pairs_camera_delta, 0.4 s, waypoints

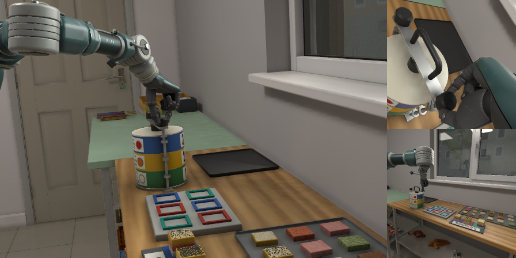R -86 -28 1381, 7 98 19, 63 -19 75, 13, tips 15 27 124, 16 66 125, 6 45 70, -10 41 62, -21 40 56. Base. Camera 1272, -7 -98 -18

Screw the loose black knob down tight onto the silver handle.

position x=-1 y=-1 z=+0 rotation rx=-0.1 ry=+0.0 rz=+0.0 grip=+8 thumb thumb_x=-2 thumb_y=-5 thumb_z=+0 index index_x=+2 index_y=+6 index_z=+0 middle middle_x=+0 middle_y=+0 middle_z=+0 ring ring_x=+0 ring_y=+0 ring_z=+0 little little_x=+0 little_y=+0 little_z=+0 | base forward=+0 left=+0 turn_left=+0.0
